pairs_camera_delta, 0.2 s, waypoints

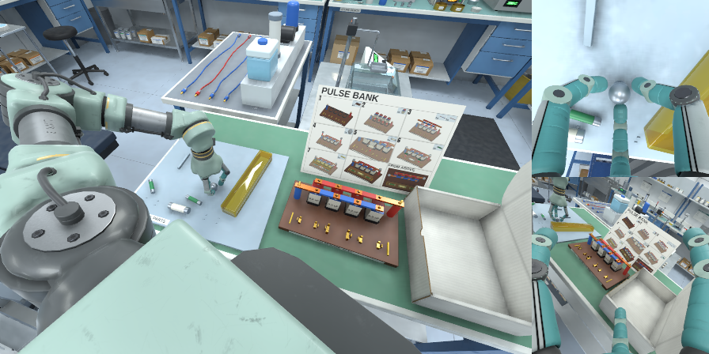R 376 226 205, -33 -66 68, 94 -18 29, 142, tips 0 -82 147, 71 41 147, -71 41 147. L -176 27 748, 0 63 78, 89 -36 29, 33, tips 0 24 147, 22 -13 147, -21 -12 146. Base. Head 39 51. Camera 634, 0 -63 -78

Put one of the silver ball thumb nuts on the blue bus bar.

R: position x=+0 y=+0 z=+0 rotation rx=+0.1 ry=+0.0 rz=+0.0 | L: position x=+0 y=+0 z=+0 grip=-9 thumb thumb_x=+0 thumb_y=-5 thumb_z=+0 index index_x=-5 index_y=+3 index_z=+0 middle middle_x=+4 middle_y=+2 middle_z=+0 | base forward=+0 left=+0 turn_left=+0.0
